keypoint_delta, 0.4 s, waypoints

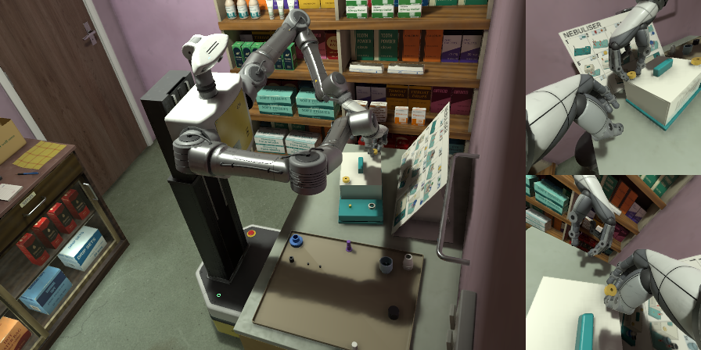R 235 1040 1263, 0 100 0, 59 0 81, 21, tips 16 32 134, 26 70 135, 7 69 135, -11 47 60. L 194 1060 1388, -10 93 -36, -85 11 51, 31, tips 15 -27 134, 25 -74 136, 6 -74 135, -11 -44 71. Base. Camera 1168, -12 65 75, 98 18 0

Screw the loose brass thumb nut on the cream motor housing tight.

R499473495491500495503500508t500495500i500505500m500505500r500498507 L500500500504499498496500502t500500500m500500500r500500500 B500500500
